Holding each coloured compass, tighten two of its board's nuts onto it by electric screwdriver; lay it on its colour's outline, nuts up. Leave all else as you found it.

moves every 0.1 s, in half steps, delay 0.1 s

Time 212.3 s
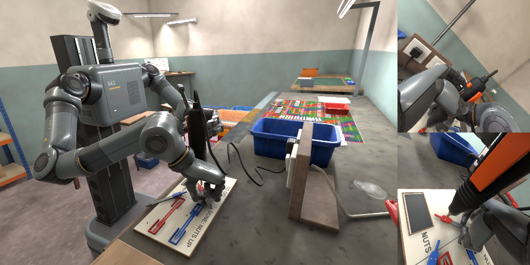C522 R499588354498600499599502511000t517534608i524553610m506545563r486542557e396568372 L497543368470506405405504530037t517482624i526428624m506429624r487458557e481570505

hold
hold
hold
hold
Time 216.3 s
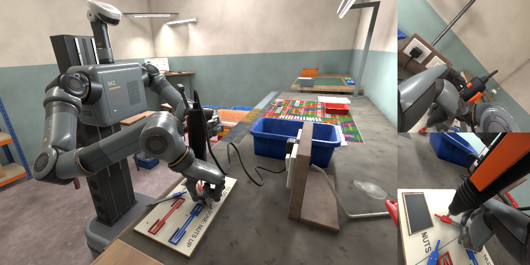C522 R499588354498600499599502511000t517534608i524553610m506545563r487539558e396568372 L497543368470506405405504530037t517482624i526428624m506429624r487462559e481570505

hold
hold
hold
hold
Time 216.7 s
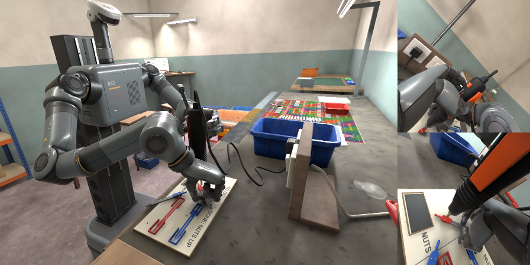C522 R499588354498600499599502511000t517534608i524553610m506545563r487539558e396568372 L497543368470506405405504530037t517482624i526428624m506429624r487462559e481570505

hold
hold
hold
hold
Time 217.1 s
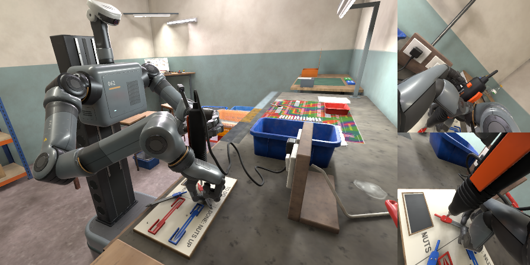C522 R499588354498600499599502511000t517534608i524553610m506545563r487539558e396568372 L497543368470506405405504530037t517482624i526428624m506429624r487462559e481570505

L492498499500500498500
L484498499498500496500
L482498500499500494500
L486500501499500494500
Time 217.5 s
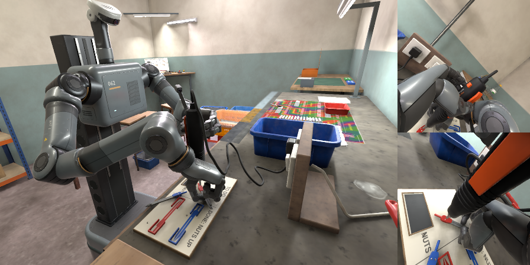C522 R499588354498600499599502511000t517534608i524553610m506545563r487539558e396568372 L495543368470507405405506530037t518482624i526428624m506429624r487462559e480571504

hold
L496498500
hold
hold
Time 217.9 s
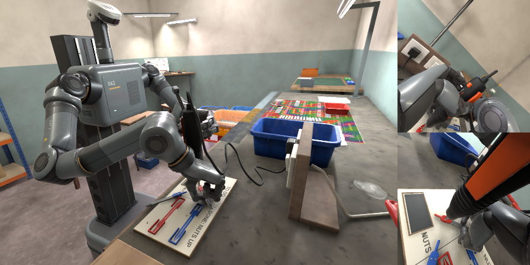C522 R499588354498600499599502511000t517534608i524553610m506545563r487539558e396568372 L494543368470507405405508530037t518482624i526428624m506429624r487462559e479572504

hold
hold
hold
hold
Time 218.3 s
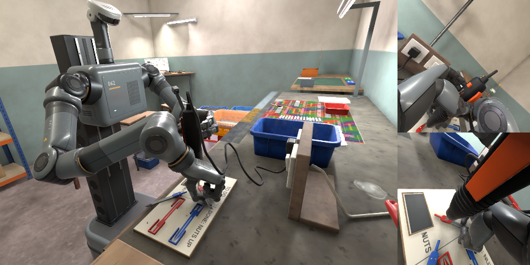C522 R499588354498600499599502511000t517534608i524553610m506545563r487539558e396568372 L494543368470507405405508530037t518482624i526428624m506429624r487462559e479572504

hold
hold
hold
hold
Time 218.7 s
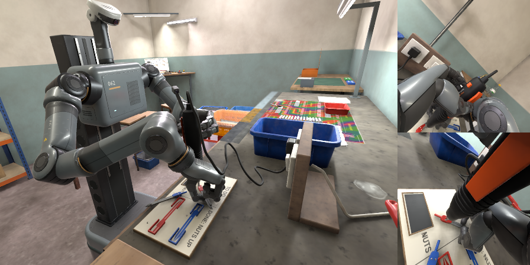C522 R499588354498600499599502511000t517534608i524553610m506545563r487539558e396568372 L494543368470507405405508530037t518482624i526428624m506429624r487462559e479572504

hold
hold
hold
hold
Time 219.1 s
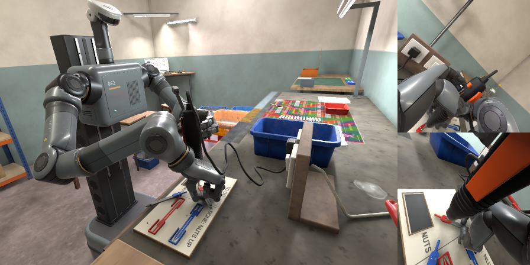C522 R499588354498600499599502511000t517534608i524553610m506545563r487539558e396568372 L494543368470507405405508530037t518482624i526428624m506429624r487462559e479572504

hold
hold
L502498504
hold
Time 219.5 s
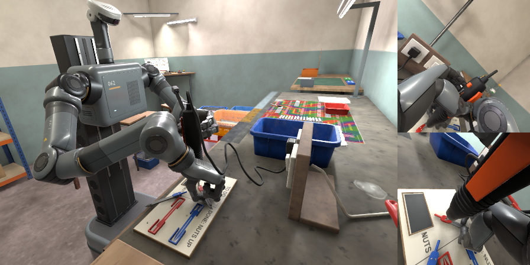C522 R499588354498600499599502511000t517534608i524553610m506545563r487539558e396568372 L494543368470507405405508530037t518482624i526428624m506429624r487462559e479572504

L502500504
hold
hold
hold
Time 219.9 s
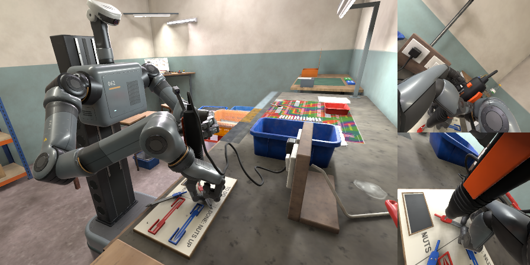C522 R499588354498600499599502511000t517534608i524553610m506545563r487539558e396568372 L494544368470507405405508530037t518482624i526428624m506429624r487462559e479572505

hold
hold
hold
hold
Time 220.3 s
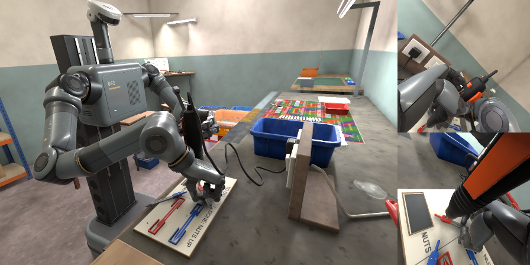C522 R499588354498600499599502511000t517534608i524553610m506545563r487539558e396568372 L494544368470507405405508530037t518482624i526428624m506429624r487462559e479572505

hold
hold
hold
hold
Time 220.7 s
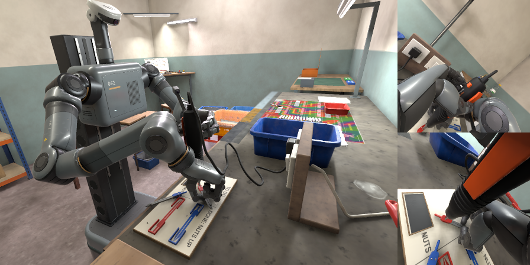C522 R499588354498600499599502511000t517534608i524553610m506545563r487539558e396568372 L494544368470507405405508530037t518482624i526428624m506429624r487462559e479572505

hold
hold
hold
hold
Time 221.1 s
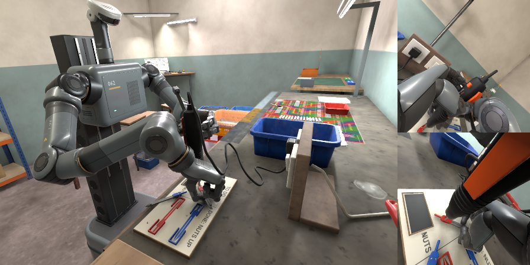C522 R499588354498600499599502511000t517534608i524553610m506545563r487539558e396568372 L494544368470507405405508530037t518482624i526428624m506429624r487462559e479572505

hold
hold
hold
L498500502
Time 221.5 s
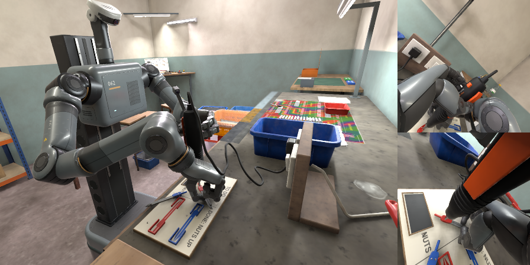C522 R499588354498600499599502511000t517534608i524553610m506545563r487539558e396568372 L494544368470507405405508530037t518482624i526428624m506429624r487462559e479572505

L498502500
L498502500
hold
hold
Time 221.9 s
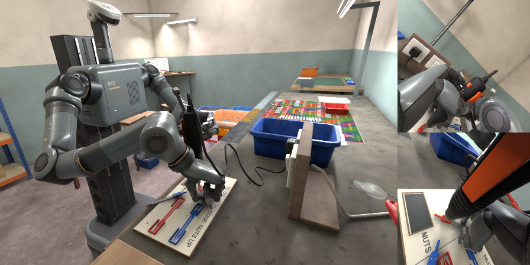C522 R499588354498600499599502511000t517534608i524553610m506545563r487539558e396568372 L494545368470507405405508530037t518482624i526428624m506429624r487462559e479572504

hold
hold
hold
hold
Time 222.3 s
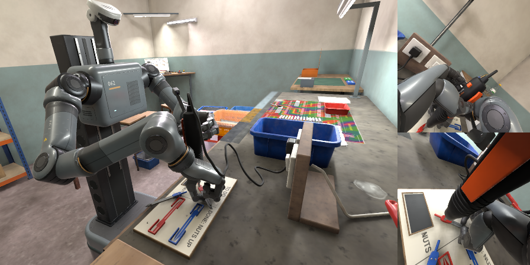C522 R499588354498600499599502511000t517534608i524553610m506545563r487539558e396568372 L494545368470507405405508530037t518482624i526428624m506429624r487462559e479572504

hold
hold
hold
hold
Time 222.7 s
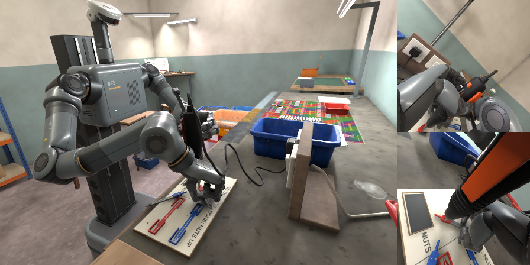C522 R499588354498600499599502511000t517534608i524553610m506545563r487539558e396568372 L494545368470507405405508530037t518482624i526428624m506429624r487462559e479572504

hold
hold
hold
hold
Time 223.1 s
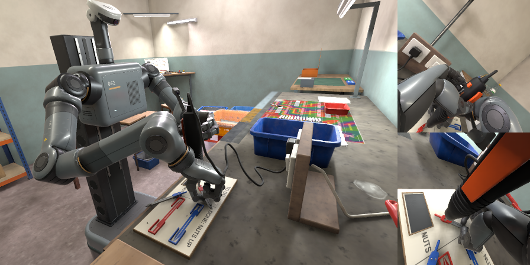C522 R499588354498600499599502511000t517534608i524553610m506545563r487539558e396568372 L494545368470507405405508530037t518482624i526428624m506429624r487462559e479572504

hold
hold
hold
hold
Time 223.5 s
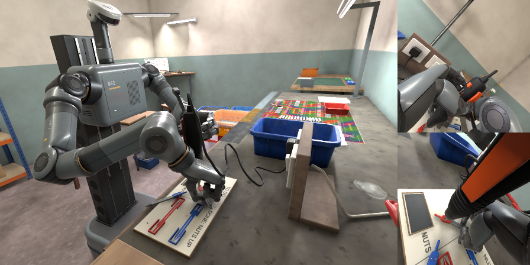C522 R499588354498600499599502511000t517534608i524553610m506545563r487539558e396568372 L494545368470507405405508530037t518482624i526428624m506429624r487462559e479572504

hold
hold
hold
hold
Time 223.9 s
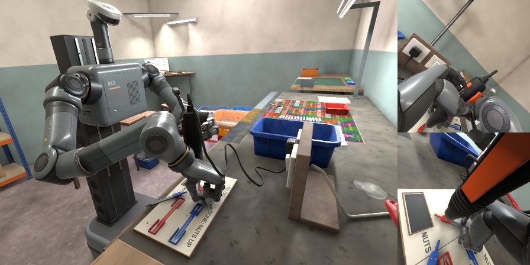C522 R499588354498600499599502511000t517534608i524553610m506545563r487539558e396568372 L494545368470507405405508530037t518482624i526428624m506429624r487462559e479572504

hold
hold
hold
L500498500
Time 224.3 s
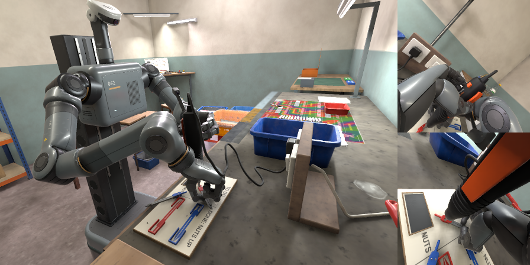C522 R499588354498600499599502511000t517534608i524553610m506545563r487539558e396568372 L494545368470507405405508530037t518482624i526428624m506429624r487462559e479572504

hold
hold
hold
hold
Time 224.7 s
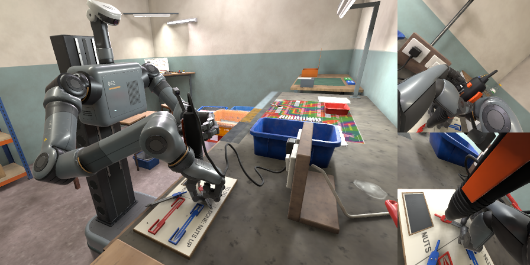C522 R499588354498600499599502511000t517534608i524553610m506545563r487539558e396568372 L494545368470507405405508530037t518482624i526428624m506429624r487462559e479572504

hold
hold
hold
hold
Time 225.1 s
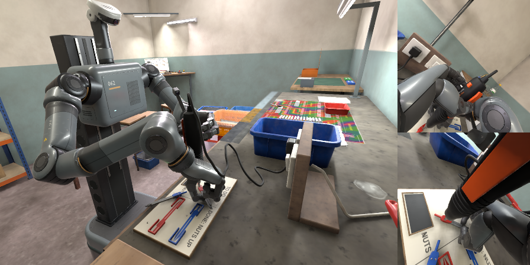C522 R499588354498600499599502511000t517534608i524553610m506545563r487539558e396568372 L494545368470507405405508530037t518482624i526428624m506429624r487462559e479572504

hold
hold
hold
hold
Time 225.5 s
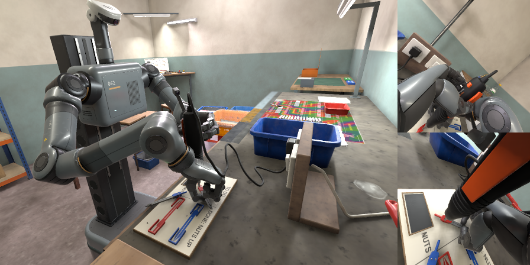C522 R499588354498600499599502511000t517534608i524553610m506545563r487539558e396568372 L494545368470507405405508530037t518482624i526428624m506429624r487462559e479572504

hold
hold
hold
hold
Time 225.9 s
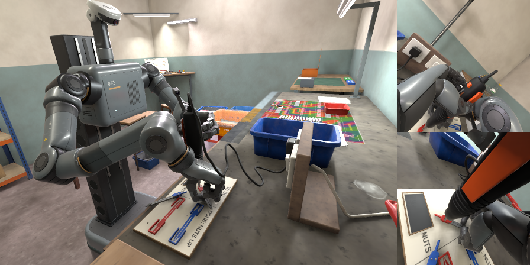C522 R499588354498600499599502511000t517534608i524553610m506545563r487539558e396568372 L494545368470507405405508530037t518482624i526428624m506429624r487462559e479572504

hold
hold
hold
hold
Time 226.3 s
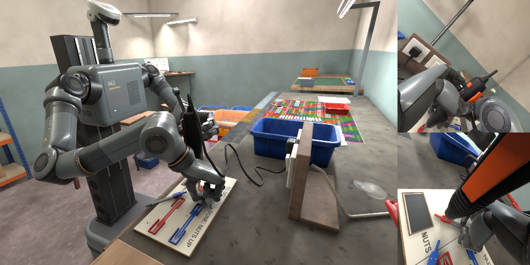C522 R499588354498600499599502511000t517534608i524553610m506545563r487539558e396568372 L494545368470507405405508530037t518482624i526428624m506429624r487462559e479572504

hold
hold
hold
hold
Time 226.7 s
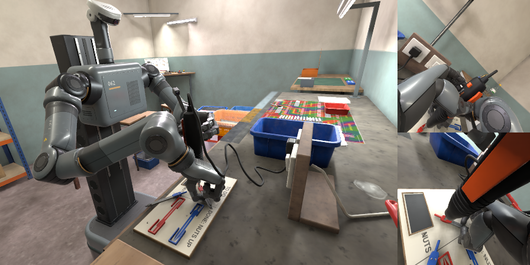C522 R499588354498600499599502511000t517534608i524553610m506545563r487539558e396568372 L494545368470507405405508530037t518482624i526428624m506429624r487462559e479572504

L498498500
hold
L500498500
hold
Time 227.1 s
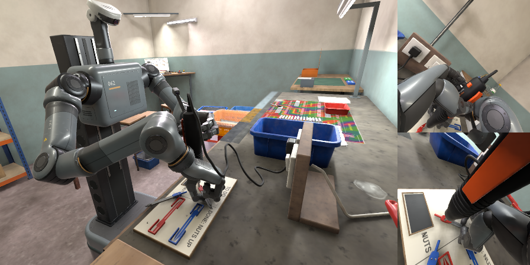C522 R499588354498600499599502511000t517534608i524553610m506545563r487539558e396568372 L494545368470507405405508530037t518482624i526428624m506429624r487462559e479572504

hold
hold
L498496500
hold
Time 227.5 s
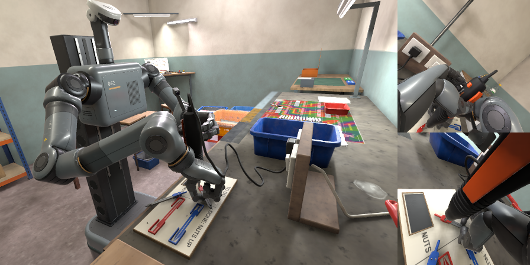C522 R499588354498600499599502511000t517534608i524553610m506545563r487539558e396568372 L494545368470507405405508530037t518482624i526428624m506429624r487462559e479572504

hold
hold
hold
hold
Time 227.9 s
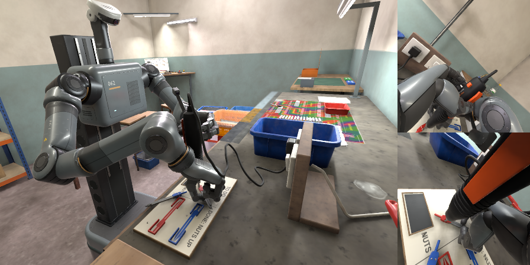C522 R499588354498600499599502511000t517534608i524553610m506545563r487539558e396568372 L494545368470507405405508530037t518482624i526428624m506429624r487462559e479572504

L500498502
hold
hold
hold
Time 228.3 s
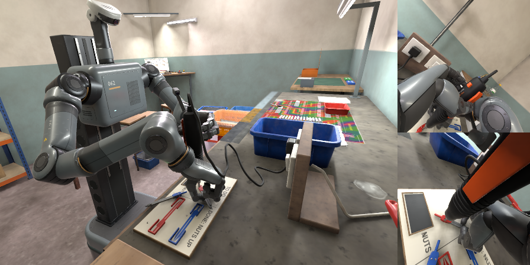C522 R499588354498600499599502511000t517534608i524553610m506545563r487539558e396568372 L494545368470507405405508530037t518482624i526428624m506429624r487462559e479572504

hold
hold
hold
hold
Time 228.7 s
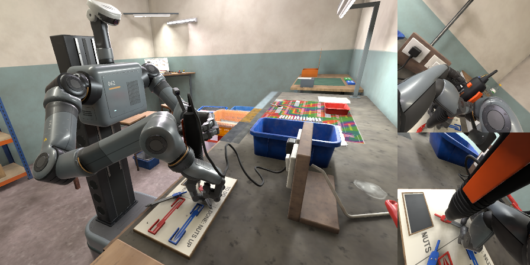C522 R499588354498600499599502511000t517534608i524553610m506545563r487539558e396568372 L494545368470507405405508530037t518482624i526428624m506429624r487462559e479572504

hold
hold
hold
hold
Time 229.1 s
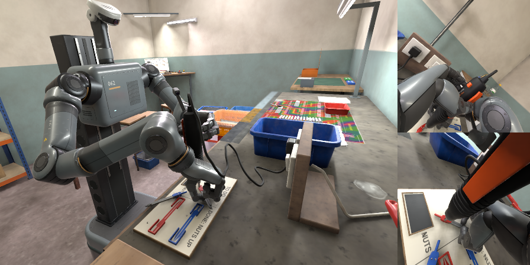C522 R499588354498600499599502511000t517534608i524553610m506545563r487539558e396568372 L494545368470507405405508530037t518482624i526428624m506429624r487462559e479572504

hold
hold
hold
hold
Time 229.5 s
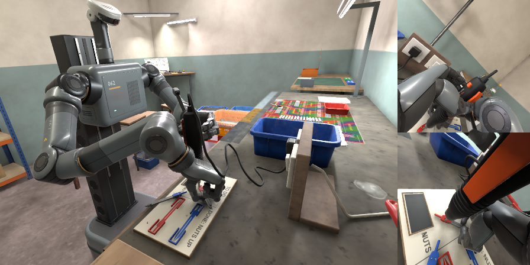C522 R499588354498600499599502511000t517534608i524553610m506545563r487539558e396568372 L494545368470507405405508530037t518482624i526428624m506429624r487462559e479572504

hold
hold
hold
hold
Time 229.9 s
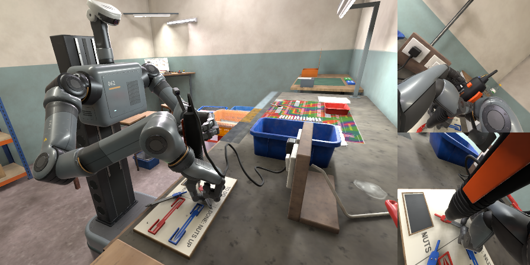C522 R499588354498600499599502511000t517534608i524553610m506545563r487539558e396568372 L494545368470507405405508530037t518482624i526428624m506429624r487462559e479572504

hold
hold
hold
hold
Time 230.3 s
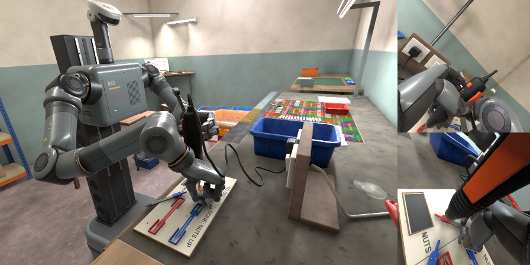C522 R499588354498600499599502511000t517534608i524553610m506545563r487539558e396568372 L494545368470507405405508530037t518482624i526428624m506429624r487462559e479572504

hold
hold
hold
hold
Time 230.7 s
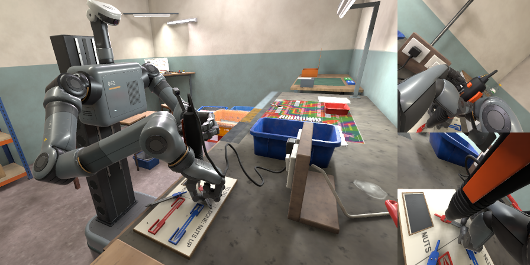C522 R499588354498600499599502511000t517534608i524553610m506545563r487539558e396568372 L494545368470507405405508530037t518482624i526428624m506429624r487462559e479572504

L500498502
hold
hold
hold
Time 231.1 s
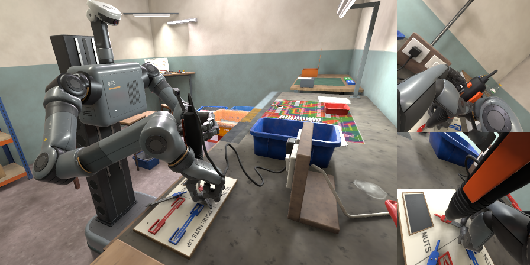C522 R499588354498600499599502511000t517534608i524553610m506545563r487539558e396568372 L495545368470507405405508530037t518482624i526428624m506429624r487462559e479572504

L500498500
hold
hold
hold
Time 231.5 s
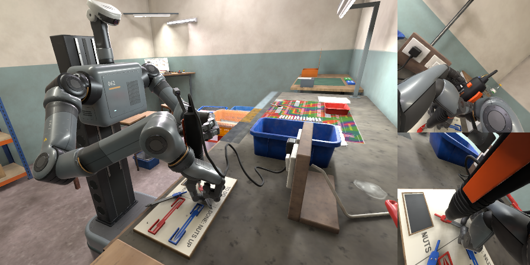C522 R499588354498600499599502511000t517534608i524553610m506545563r487539558e396568372 L495545368470507405405508530037t518482624i526428624m506429624r487462559e479572504

hold
L498496502
hold
hold
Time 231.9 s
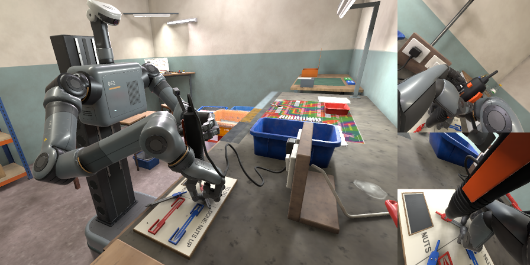C522 R499587354498600499599502511000t518534608i524554610m506545563r487539558e396568372 L495545368471507405405508530037t518482624i526428624m506429624r487462559e478572504

hold
hold
hold
L498498500500502500500
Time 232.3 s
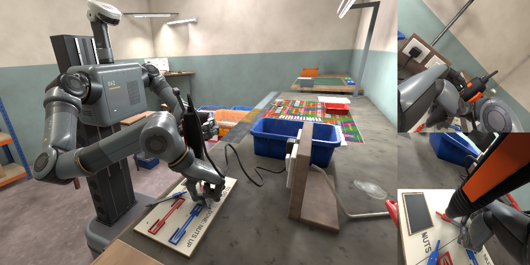C522 R499587354498600499599502511000t518534608i524554610m506545563r487539558e396568372 L495545368471507405405508530037t518482624i526428624m506429624r487462559e478573504

L498500500
L500498502
L500496502
hold
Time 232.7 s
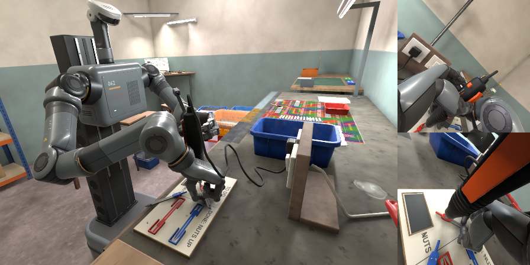C522 R499587354498600499599502511000t518534608i524554610m506545563r487539558e396568372 L495545368470507405405508530037t518482624i526428624m506429624r487462559e479572504

hold
hold
hold
L498496500t500487498i500501500m500501500r500497508
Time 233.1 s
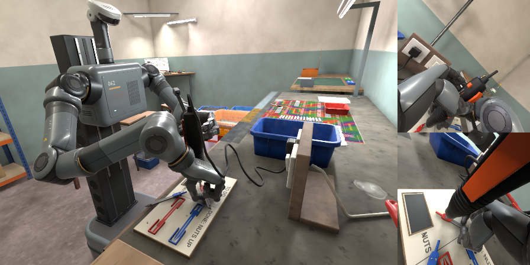C522 R499587354498600499599502511000t518534608i524554610m506545563r487539558e396568372 L495545368470507405405508530037t518482624i526428624m506429624r487462559e479572504

L498492500t500486498i500503499m500504499r500497506
L500490502t501478496i499508499m500508498r500497501
L500488502t501476495i499511498m500511497r500500497
L500488502r500500497
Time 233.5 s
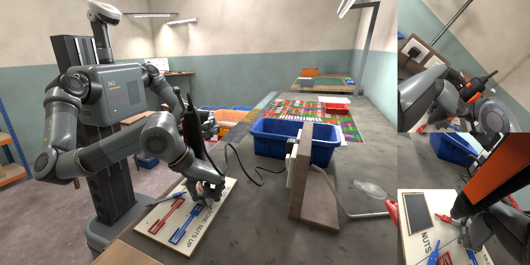C522 R499587354498600499599502511000t518534608i524553610m506545563r487539558e396568372 L495543368470507405405508531040t516483624i526426625m506426625r487459563e479571504

L500488502t504477496r500500497
L500490502
L498492500r500500497
hold
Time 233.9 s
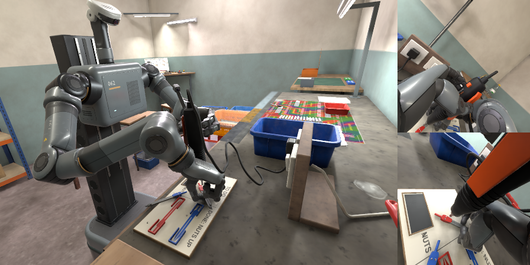C522 R499587354498600499599502511000t518534608i524553610m506545563r487539558e396568372 L495542368470507405405508531040t516483624i526426625m506426625r487459559e480571504

hold
L500498502r500499499
hold
R500496500
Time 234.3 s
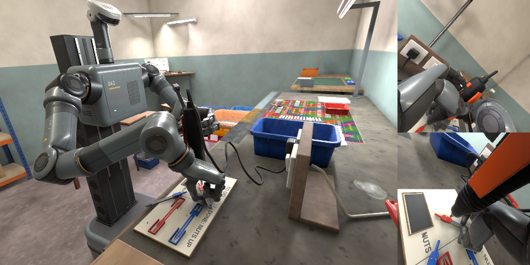C522 R499587354498600499599502511000t518534608i524553610m506545563r487539558e396568372 L495542368470507405405508531040t516483624i526426625m506426625r487459558e480571504

R498490500 Lt504477495r500499499
R496482498 L498494502
R491476485 L483484509500500502500
R483476470 L467476515498500504500
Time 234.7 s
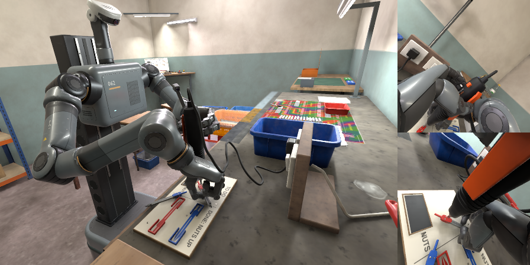C522 R499585352498600499599503511000t518534608i524553610m506545563r487539558e396566371 L493541368470507405405507531040t517483624i526426625m506426625r487458557e481570504

R475484462 L458490518
R473492460 L458512516498500504500e479526512
R481498466 L473524512e479524510
R488500479 L490524505e483518507
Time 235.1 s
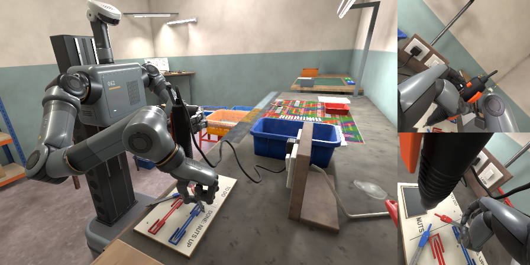C522 R494582344498600499599502512000t518534608i524553610m506545563r487539558e394564369 L486542371470505405405505530040t517483624i526426625m506426625r486458557e477575506

L500516500e490510503
R498498498 L500504500e496504500
hold
hold
